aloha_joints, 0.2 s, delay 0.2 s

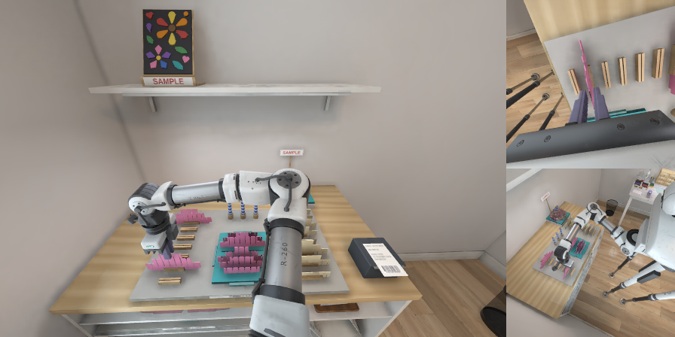R joints 22 106 -92 112 -76 82 -1, 615 257 114, 0 -1 -100, 100 0 0, 12. Torso joints 642. Base. Camera 261 -3 620, 87 -3 -49, -4 -100 0
[0.387, 1.846, -1.611, 1.961, -1.328, 1.439, -0.014, 0.11, 0.642, 0.000, 0.000, 0.000]

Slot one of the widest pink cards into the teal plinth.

[0.382, 1.829, -1.638, 1.969, -1.355, 1.419, -0.006, 0.11, 0.642, 0.000, 0.000, 0.000]
